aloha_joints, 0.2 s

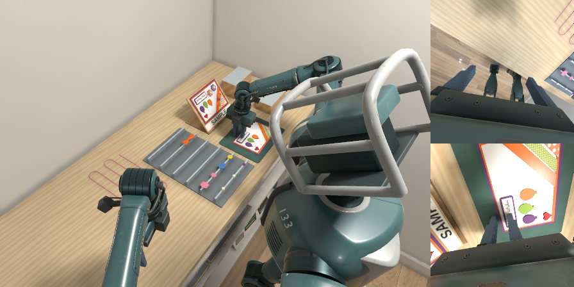R joints 13 97 -39 101 -87 64 -66, 328 -521 19, 0 1 -100, -96 29 1, 22. L joints 101 35 -83 109 -77 100 -104, 402 110 229, 0 0 -100, 0 -100 0, 110. Torso joints 422. Base. Camera 173 421 920, 18 -68 -71, -96 -29 2
[1.757, 0.613, -1.444, 1.903, -1.347, 1.739, -1.823, 1.00, 0.225, 1.696, -0.673, 1.762, -1.514, 1.113, -1.158, 0.20, 0.422, 0.000, 0.000, 0.000]

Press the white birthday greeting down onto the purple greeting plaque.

[1.757, 0.613, -1.445, 1.902, -1.347, 1.739, -1.824, 1.00, 0.215, 1.727, -0.716, 1.716, -1.462, 1.062, -1.236, 0.20, 0.422, 0.000, 0.000, 0.000]
